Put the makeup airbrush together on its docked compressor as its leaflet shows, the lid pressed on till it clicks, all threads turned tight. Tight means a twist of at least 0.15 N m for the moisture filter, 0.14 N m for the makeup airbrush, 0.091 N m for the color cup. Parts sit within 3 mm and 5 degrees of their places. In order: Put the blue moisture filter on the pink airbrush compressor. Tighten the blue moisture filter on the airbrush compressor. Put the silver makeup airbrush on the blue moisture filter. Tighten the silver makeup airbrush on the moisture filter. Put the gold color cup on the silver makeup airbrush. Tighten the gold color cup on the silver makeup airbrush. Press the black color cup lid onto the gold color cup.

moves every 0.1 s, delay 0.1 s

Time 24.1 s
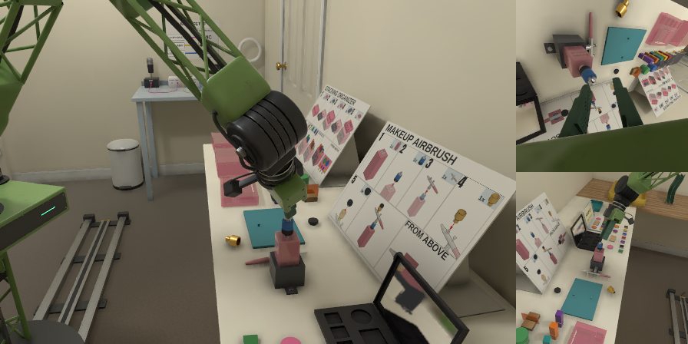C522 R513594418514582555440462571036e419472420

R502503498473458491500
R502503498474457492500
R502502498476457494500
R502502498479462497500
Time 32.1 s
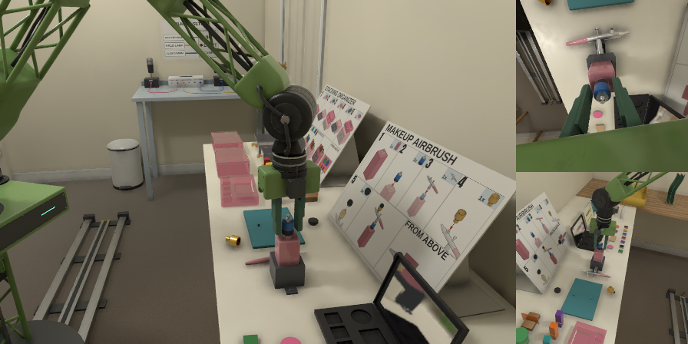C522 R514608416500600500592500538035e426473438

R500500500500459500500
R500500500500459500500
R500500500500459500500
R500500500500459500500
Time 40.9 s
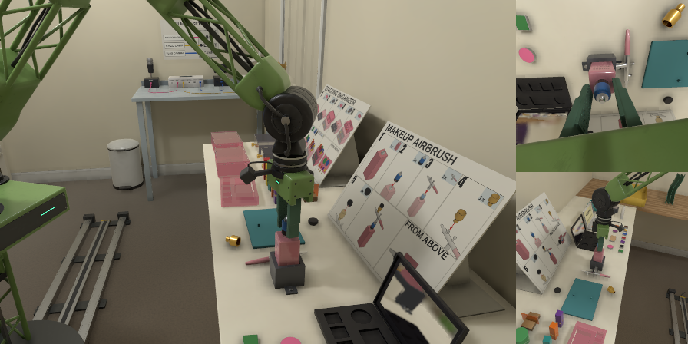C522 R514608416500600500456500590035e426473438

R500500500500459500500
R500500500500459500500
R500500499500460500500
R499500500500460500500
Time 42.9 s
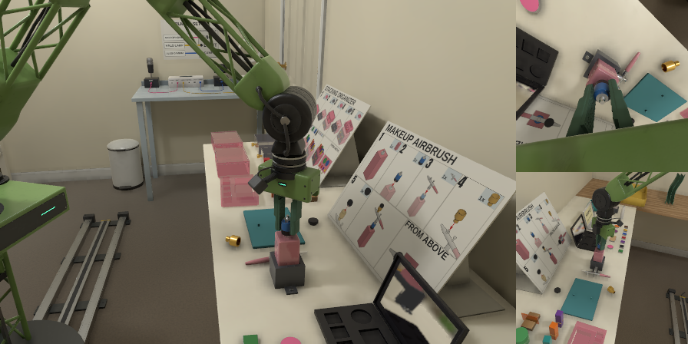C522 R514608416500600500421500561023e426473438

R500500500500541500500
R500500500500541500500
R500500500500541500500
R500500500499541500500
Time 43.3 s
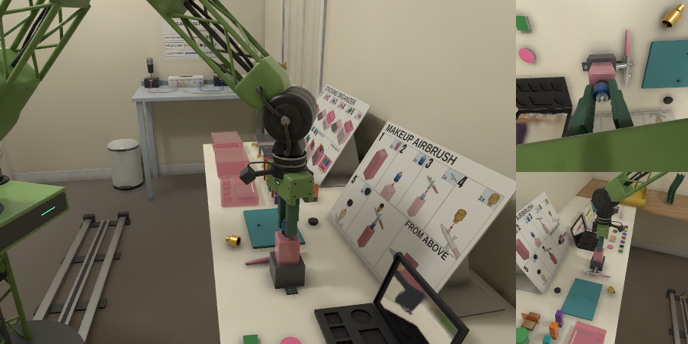C522 R514608416500600500471499596023e426473438

R500500500499541500500
R500500500500541500500
R500500499500540500500
R500500499500540500500
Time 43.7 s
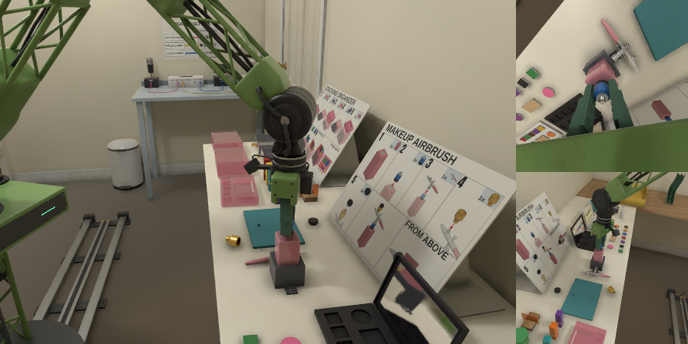C522 R514608416500600500530500595023e426473438

R500500500500541500500
R500500500500541500500
R500500500500541501500
R500500500500541501500
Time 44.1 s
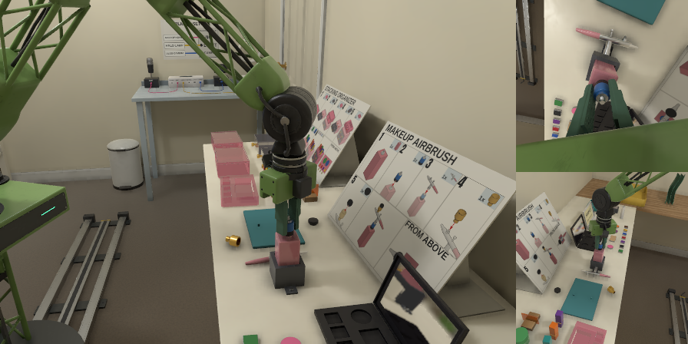C522 R514608416500600500579500561023e426473438

R500500500499541500500
R499500499499541500500
R499500499500541500500
R499500499500541501500
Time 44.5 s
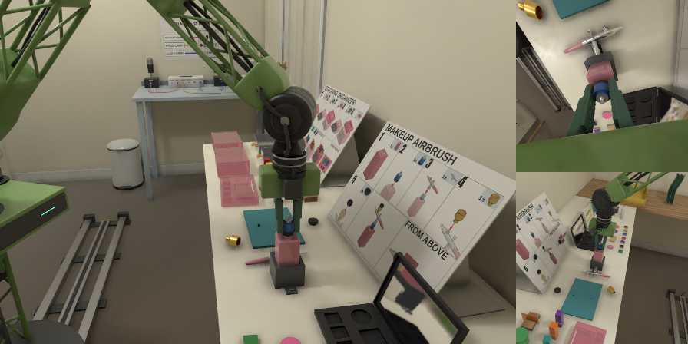C522 R514608416501600500600499505023e426473438

R499500500500541501500
R500500500500541501500
R500500500500541500500
R499500500500541500500
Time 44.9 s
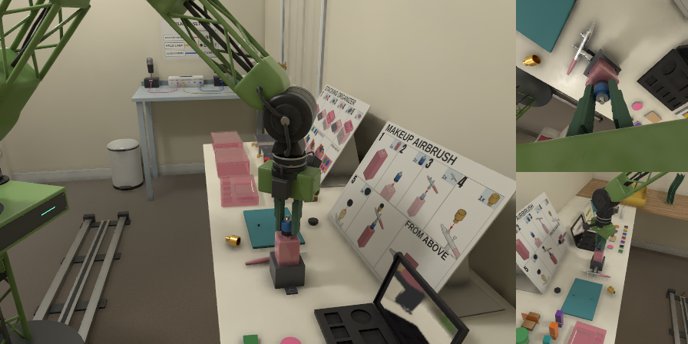C522 R514608416500600500585500447023e426473438

R499500500500541500500
R500500500500541501500
R500500500500541501500
R499500500500541500500
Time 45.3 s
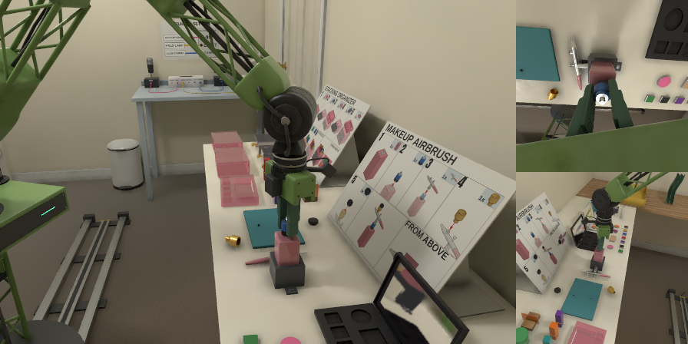C522 R514608416500600500539500408023e426473438

R499500500500538500500
R499500500500524500500
R500500500
hold
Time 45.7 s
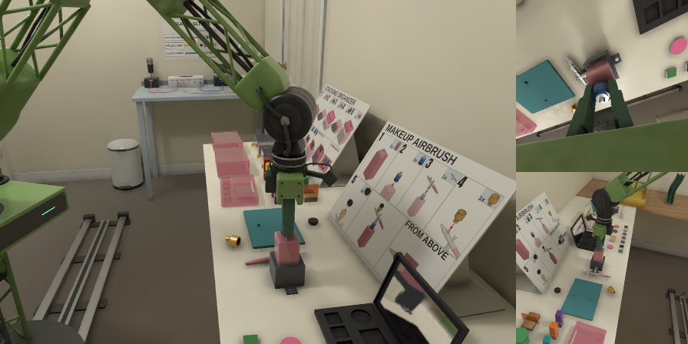C522 R514608416501600500496500400023e426473438

R500500500500500501500
hold
hold
R500500500500500500511
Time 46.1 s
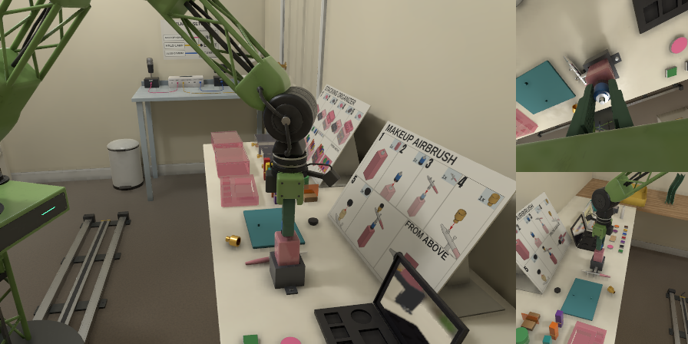C522 R514608416500600500496500400023e426473438

hold
hold
hold
R500500500500497500500
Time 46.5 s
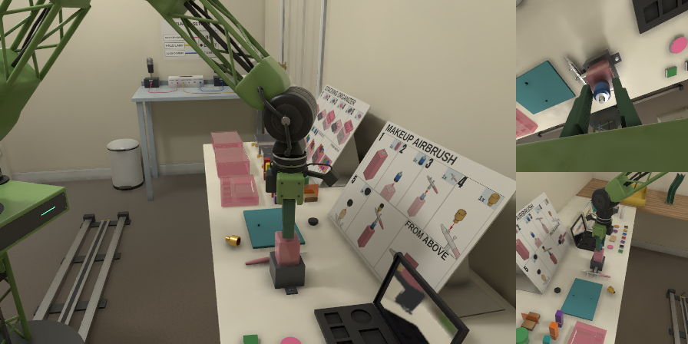C522 R514608416500600500496500400034e427473438

R500500500500483500500
R500500500500468500500
R500500500500461500500
R500500500500459500500
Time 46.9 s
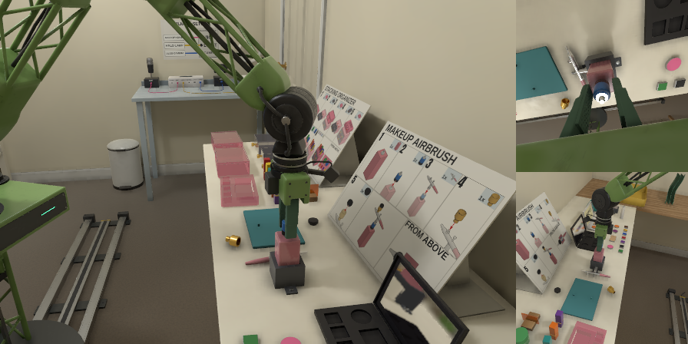C522 R514608416500600500528500404034e427473438

R500500500500459500500
R500500500500459500500
R500500500500459500500
R500500500500459500500
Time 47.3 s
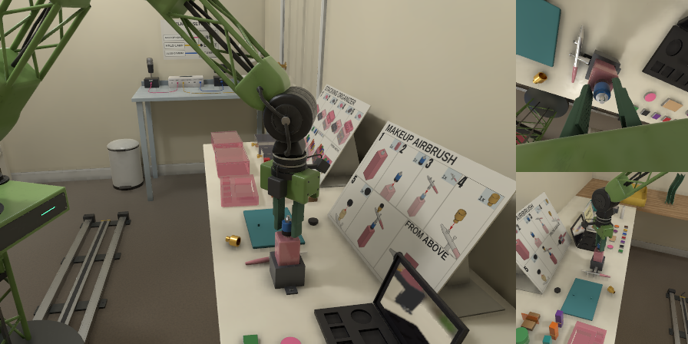C522 R514608416500600500578500437034e426473438

R500500500500459500500
R500500500500459500500
R500500500500459500500
R500500500500460500500
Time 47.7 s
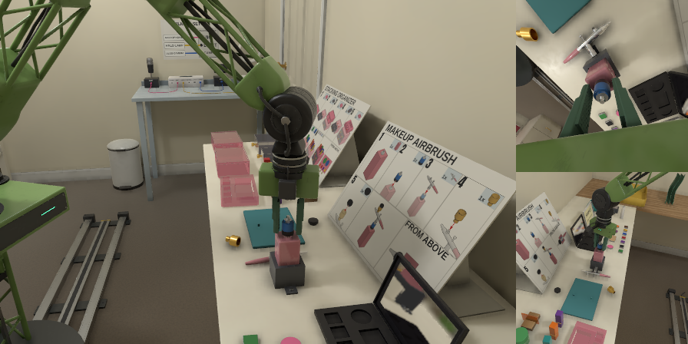C522 R514608416500600500600500493034e426473438

R500500500500460500500
R500500500500459500500
R500500500500459500500
R500500500500459500500
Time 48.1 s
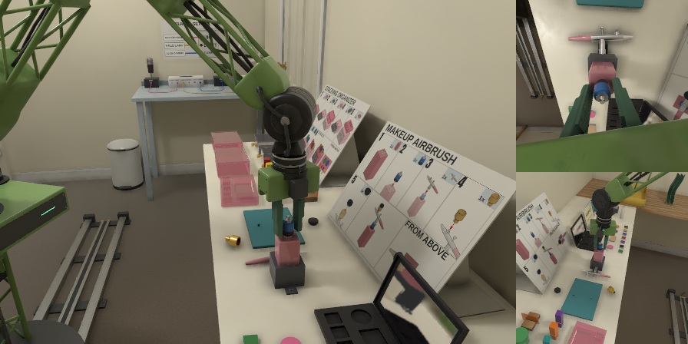C522 R514608416500600500586500551034e426473438

R500500500500459500500
R500500500500459501500
R500500500500459501500
R500500500500459500500
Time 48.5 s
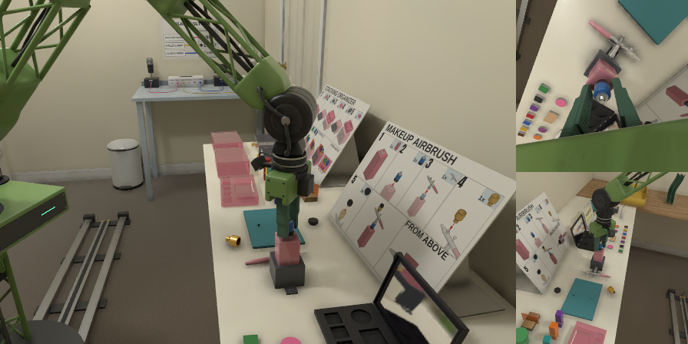C522 R514608416500600500542500591034e426473438

R499500500500459500500
R500500500500459500500
R500500500500459500500
R500500500500460500500
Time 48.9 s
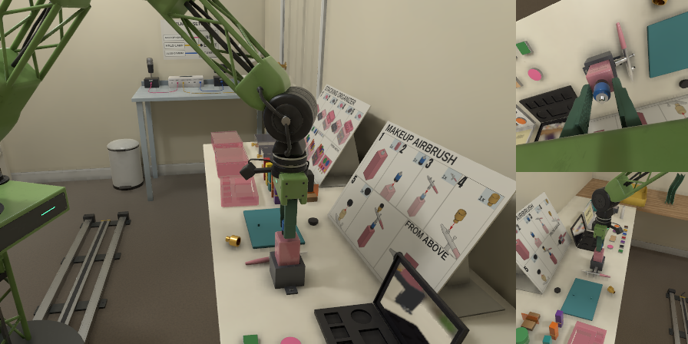C522 R514608416500600500482500598034e427473438

R500500500500460500500
R500500500500459500500
R500500500500459500500
R500500500500459500500
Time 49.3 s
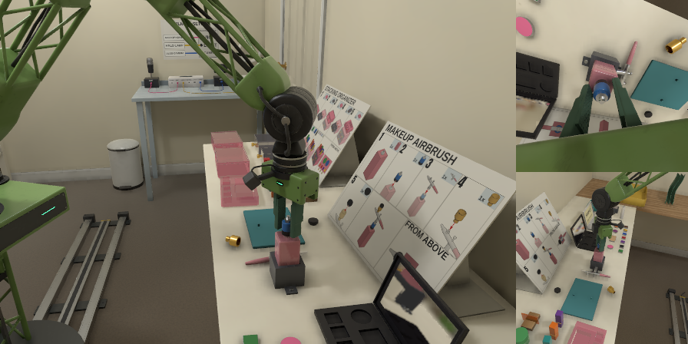C522 R514608416500600500429500571034e426473438

R500501500500459500500
R500500500500459500500
R500500500500459500500
R500500500500459500466
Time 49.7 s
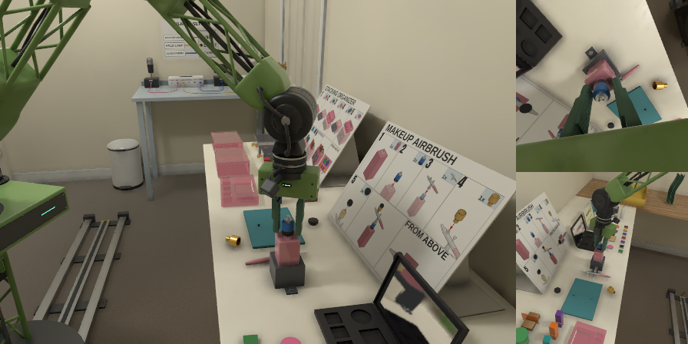C522 R514608416500600500402500518034e427473438

R500500500500470500500
R500500500500486500500
hold
hold
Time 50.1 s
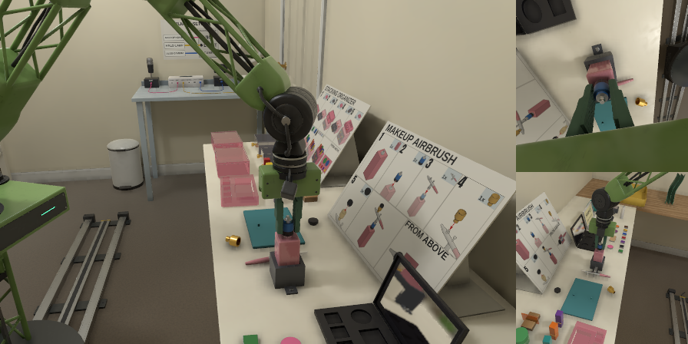C522 R514608416500600500402500482024e427473438

R500500500500511500500
R500500500500527500500
R500500500500538500500
R500500500500541500500
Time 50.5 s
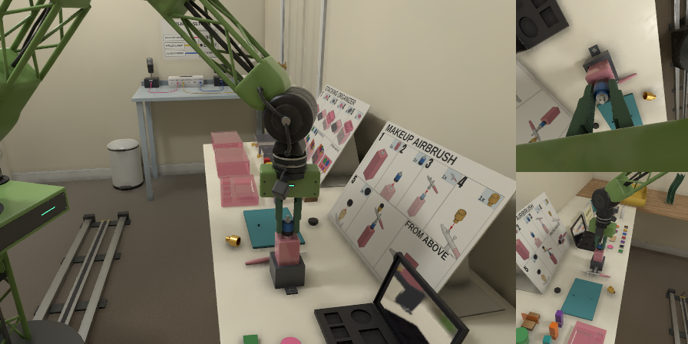C522 R514608416500600500400500508023e427473438

R500500500500541500500
R500500500500540500500
R500500500500540500500
R500500500500541500500
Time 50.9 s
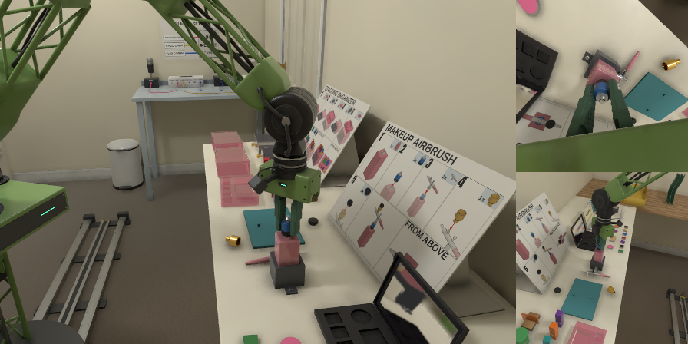C522 R514608416500600500423500563023e427473438

R500500500500541500500
R500500500500541500500
R500500500499541500500
R500500500499540500500
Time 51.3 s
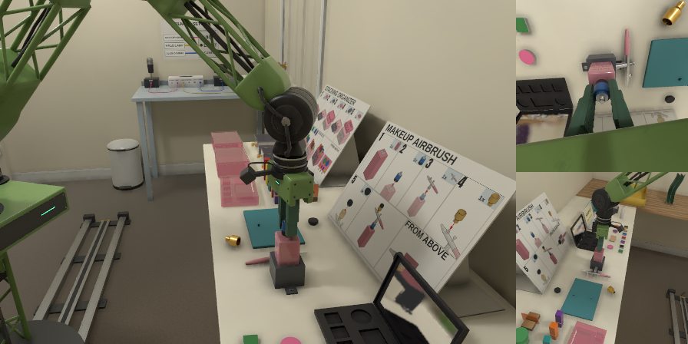C522 R514608416500600500473500596023e427473438

R500500500500540500500
R500500499500541500500
R500500500500541500500
R499500500500541500500
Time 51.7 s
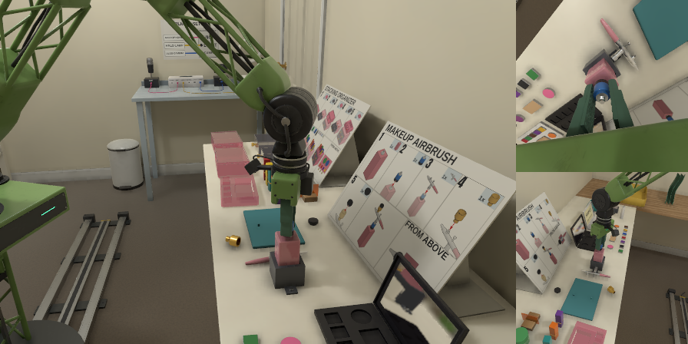C522 R514608416500600500532500595023e427473438

R499500500500541500500
R500500500500540500500
R500500500500540501500
R500500500500541501500
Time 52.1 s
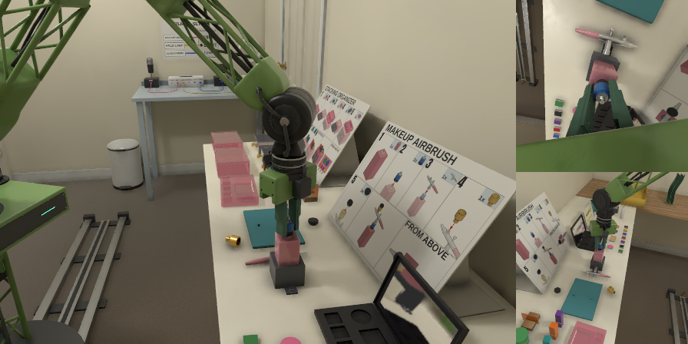C522 R514608416500600500580499560023e426473438

R499500500500541500500
R499500500500541500500
R500500500500541501500
R500500500500540501500
